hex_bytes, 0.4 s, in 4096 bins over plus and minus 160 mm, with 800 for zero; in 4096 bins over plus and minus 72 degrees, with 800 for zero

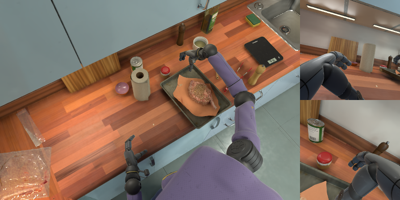R 193 1096 778, -17 97 -17, -45 8 89, 73, tips 17 -4 106, 26 85 106, 7 85 106. L -70 1144 325, 43 44 79, 68 41 -60, 82, tips 17 9 105, 26 -89 107, 7 -89 107. Camera 1199, -1 89 45, 100 1 0

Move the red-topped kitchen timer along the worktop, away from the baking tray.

A1391985080A72F6571DE8008008008008008008008008005E266454386D83E65E016800800800800800800800800800
